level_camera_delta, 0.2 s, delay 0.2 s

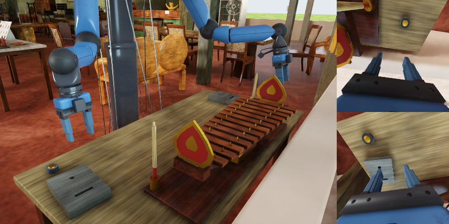R -272 363 667, 11 99 -10, 67 0 74, 58. L 546 312 1114, 20 96 -18, 67 0 74, 58. Base. Camera 503, 0 40 92, 100 -1 0

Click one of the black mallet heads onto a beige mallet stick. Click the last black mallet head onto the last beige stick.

R416555497500473501500 L483590539496473495500 B500500500
